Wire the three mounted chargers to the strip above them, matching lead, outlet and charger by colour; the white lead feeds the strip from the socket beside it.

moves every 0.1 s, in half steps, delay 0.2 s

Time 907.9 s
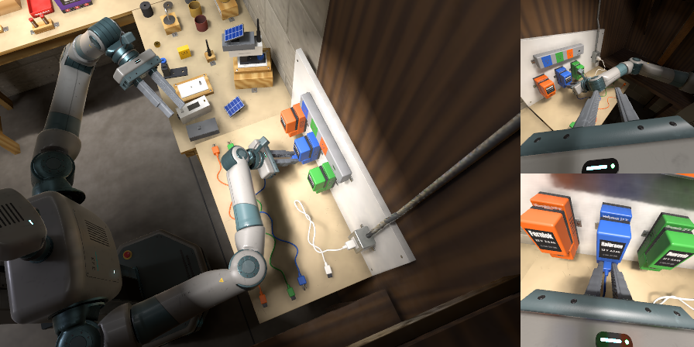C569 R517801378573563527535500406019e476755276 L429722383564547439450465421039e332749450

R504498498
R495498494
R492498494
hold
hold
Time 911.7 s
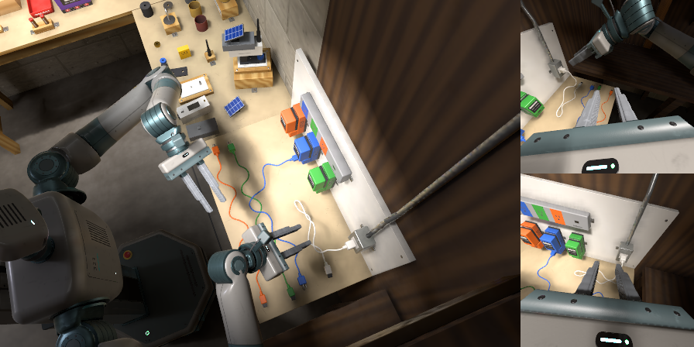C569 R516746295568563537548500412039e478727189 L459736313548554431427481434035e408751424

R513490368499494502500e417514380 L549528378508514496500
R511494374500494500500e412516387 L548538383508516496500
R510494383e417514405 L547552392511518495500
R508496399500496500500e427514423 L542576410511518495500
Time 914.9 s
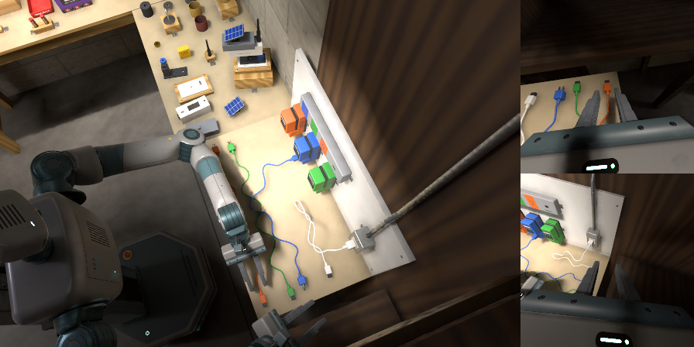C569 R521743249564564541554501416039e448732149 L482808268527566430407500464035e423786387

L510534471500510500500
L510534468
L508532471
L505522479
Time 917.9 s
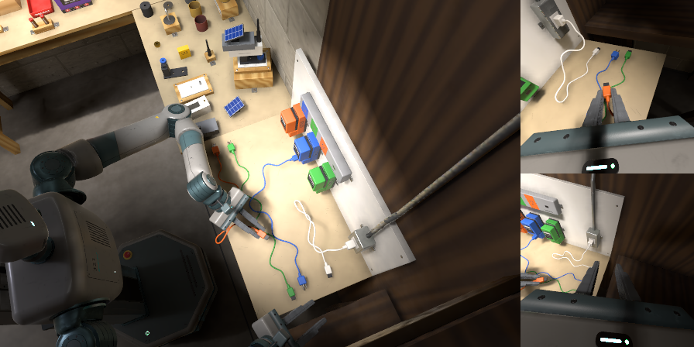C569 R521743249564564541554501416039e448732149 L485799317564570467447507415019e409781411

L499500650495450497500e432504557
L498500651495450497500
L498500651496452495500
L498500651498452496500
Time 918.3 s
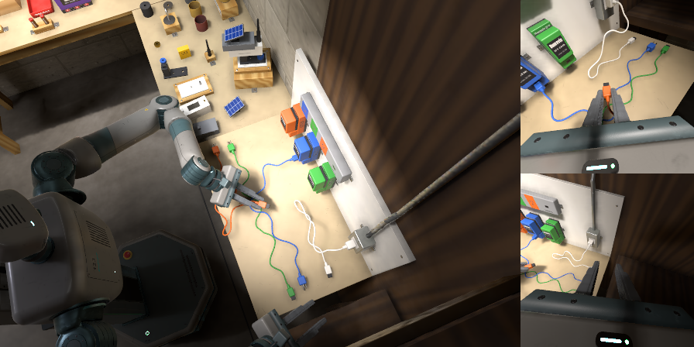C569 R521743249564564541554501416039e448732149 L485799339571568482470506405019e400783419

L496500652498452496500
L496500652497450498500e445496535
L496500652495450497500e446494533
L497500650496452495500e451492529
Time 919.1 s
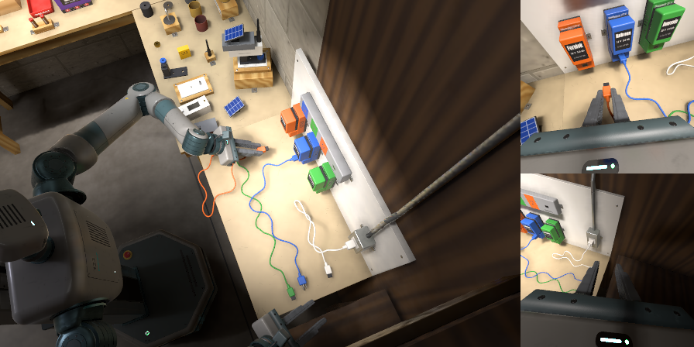C569 R521743249564564541554501416039e448733149 L486800390573565520526501403019e379782432

L562502547
L556502528501498498500
L539500514
L522498507
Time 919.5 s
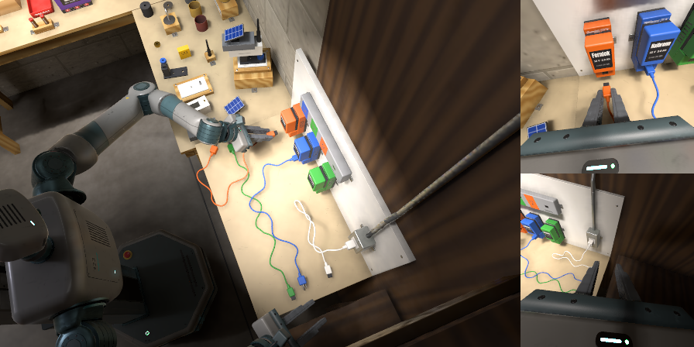C569 R522743249564564541554500416039e448732149 L497801403571565527536500407019e382780432

hold
L502498501
hold
hold
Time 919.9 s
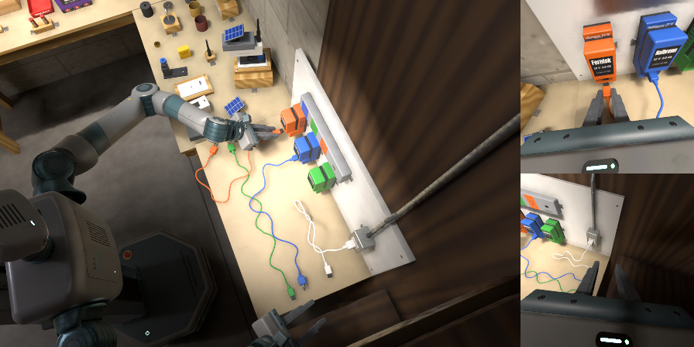C569 R521743249564564541554500416039e448732149 L500801404571565527536500407019e383781431

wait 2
L502498501
L505498503
L509498504
L511498505
L511498505
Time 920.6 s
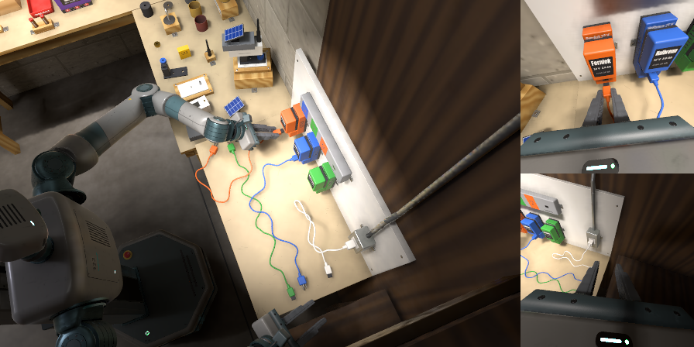C569 R521743249564564541554500416039e448732149 L500801404571565527536500407019e384781430

L511498505
L511498505
L511498505
L511498505
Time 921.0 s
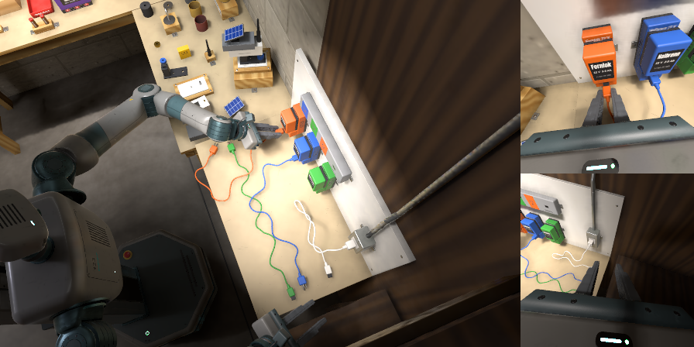C569 R521743249564564541554500416039e448732149 L503801405571565527536500407019e385780430

L513496506
L514496507
R499500502500498500500 L514498507
L516498508499500497500
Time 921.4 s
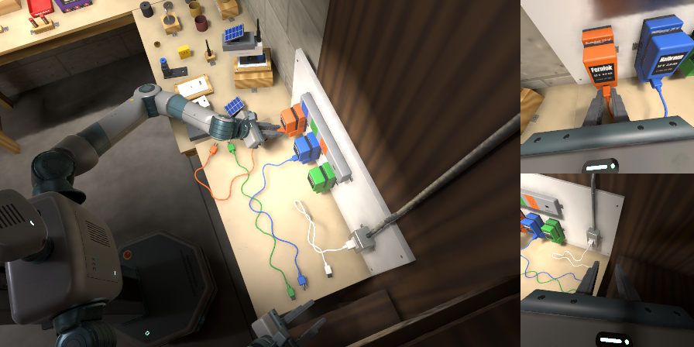C569 R521743249564564541554500416039e448732149 L504801406571565527536500407019e386780429

L519498508
R499498502 L519498508
hold
hold
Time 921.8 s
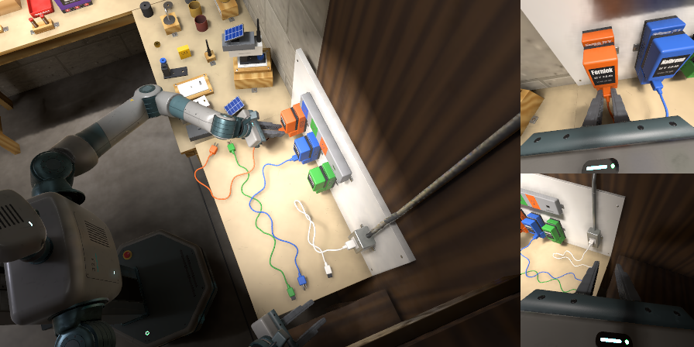C569 R521743249564564542554501416039e448732149 L506801406570566527536500407019e387780429

hold
hold
L501498503
L493498500
L491498499
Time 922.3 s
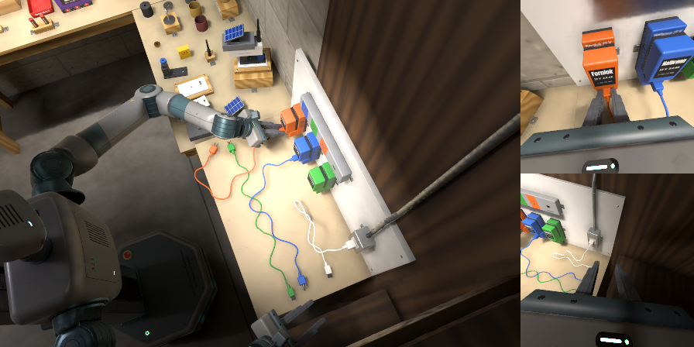C569 R521743249564564542554501416039e448732149 L506801406570566527536500407019e388780429

hold
L492496497500500500500
hold
hold
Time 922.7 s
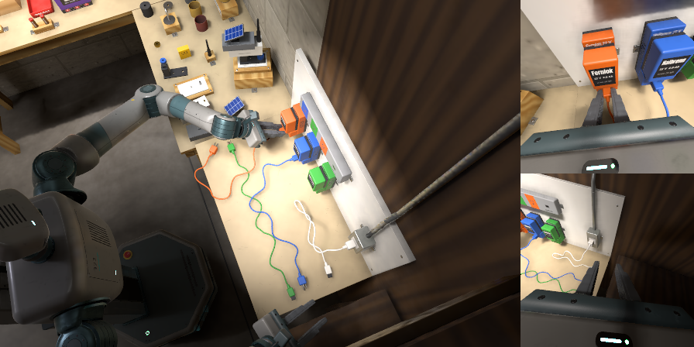C569 R522743249564565542554501416039e448732148 L506801406571565527536500407019e387780429

hold
L496496499500500500520
L497496498
hold
L496498499
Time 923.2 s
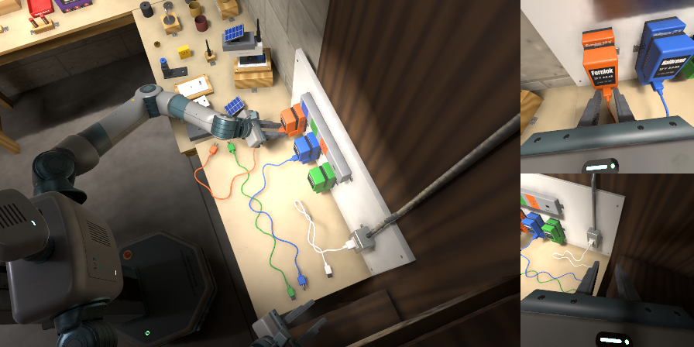C569 R521743249564564542554501416039e448732148 L505801406571565527536500407039e387780429

L488496497
L476488493
L460476485
L449466472500504500500e484484516
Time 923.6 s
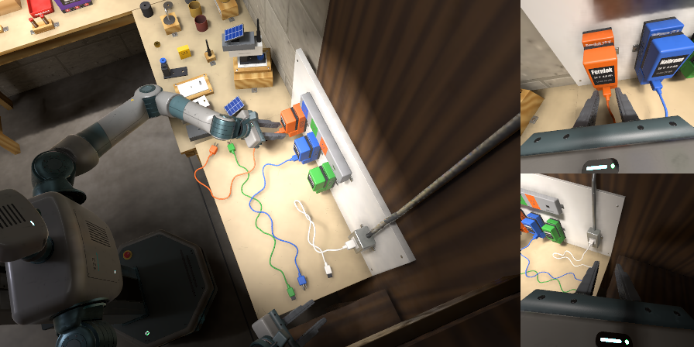C569 R521743249564564542554501416039e448732148 L504800406571565527536500407039e386780429

L453466444500514500500
R497498501 L467468417500526500500
L486478393499538502500
L502484383499544502500
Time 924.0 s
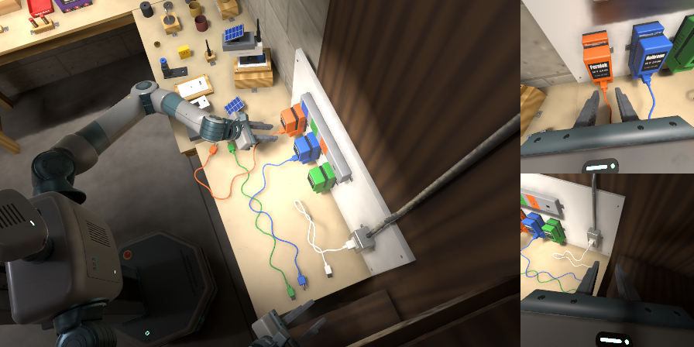C569 R521743249564564542554501416039e448732148 L497795398573565523530500404039e384778432

L511490377499546502500
L512492375500548500500
L512492375500548500500e537494482
L512490375500548500500
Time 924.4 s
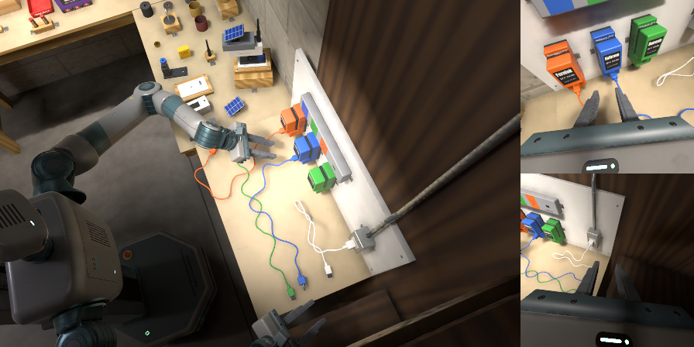C569 R521743249564564542554501416039e448732148 L498793377576565503504500400039e388778429

L512490375500548500500
L512492375498548499500
L512494375498548499500
L514494376498548499500
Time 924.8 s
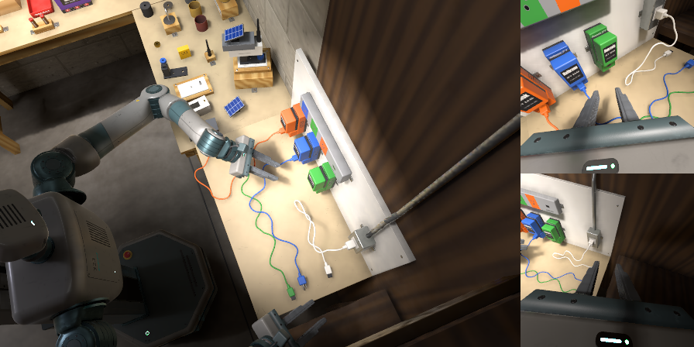C569 R521743249564564542554501416039e448733149 L500792359574566485480501402039e394777426

L514496376500548500500
L516496378500548500500e559486456
L519496377500548500500
L520498378500548500500
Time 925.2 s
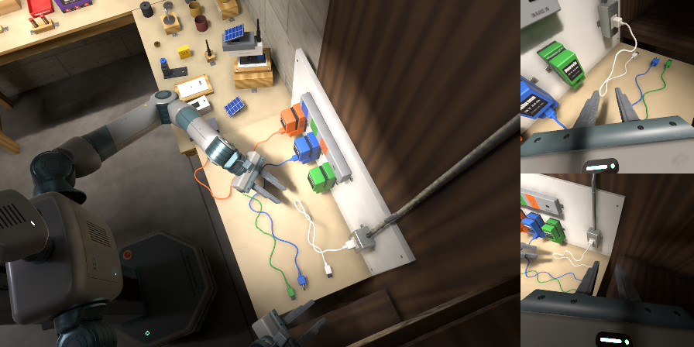C569 R521743249564564542554501416039e448733149 L503792337567566465453500412039e402777420

L521500377498548499500
L520500378498546499500
L520502378498546499500
L521500381500546500500
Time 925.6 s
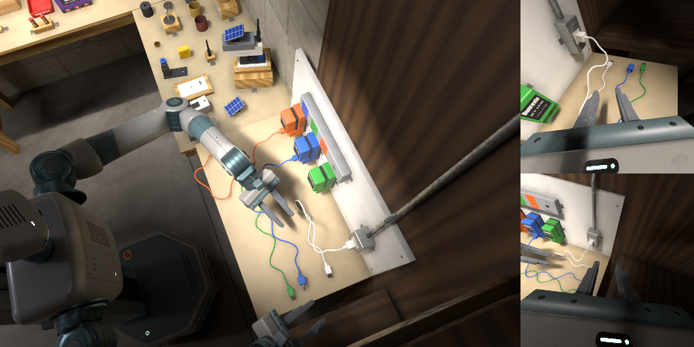C569 R521743249564564542554501416039e448733149 L507792316554566448431500428039e413774411

L522506379500546500500
L521516381500544500500
L519536394498538499500
L515556414498528499500
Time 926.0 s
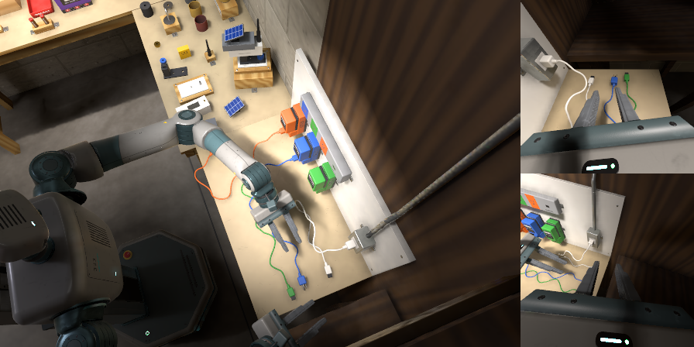C569 R521743249564564542554501416039e448733149 L511793296538566435414500450039e424772397

L512566440
L509562462501506498500
L504546481501502498500
L501528491
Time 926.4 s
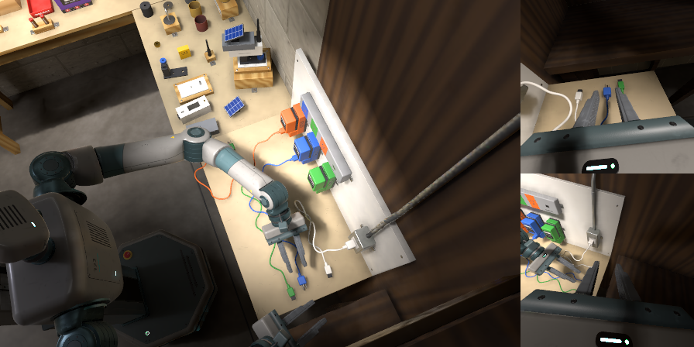C569 R521743249564564542554501416039e448733149 L515802281527565429407500464039e431775382

L499514497
hold
hold
hold
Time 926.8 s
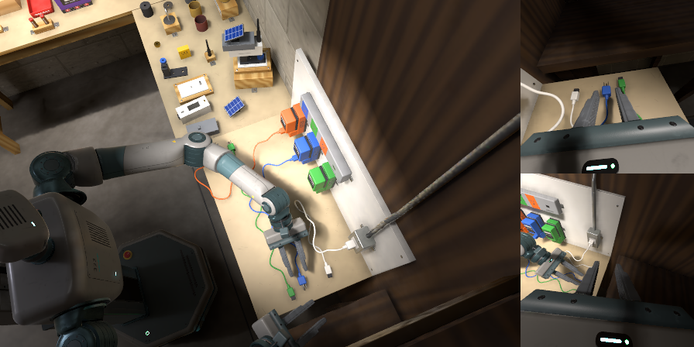C569 R521743249564564542554501416039e448733149 L515808279527566430407500465039e431778379

L499506497500502500500
L505516493500504500500
L508528484500506500500
L513534477500506500500
L511534473
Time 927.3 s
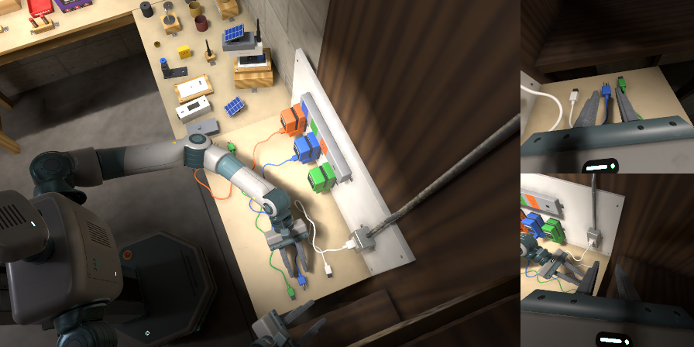C569 R521743249564564542554501416039e448733149 L516810278525566429406500466039e431779376

L510530475
L505520482
L502512489
L499506494
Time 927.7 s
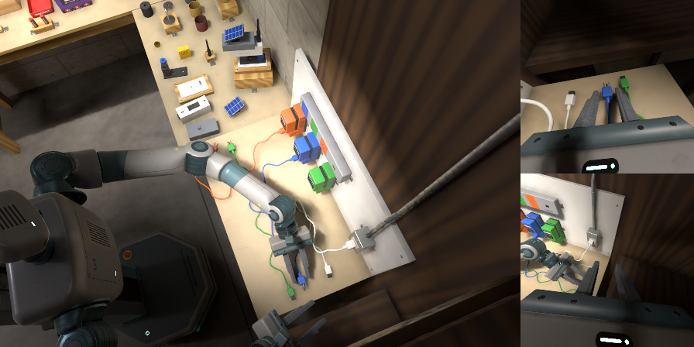C569 R521743249564564542554501416039e448733149 L518816274524566429405500468039e433780371

hold
hold
hold
L497496501500500500461
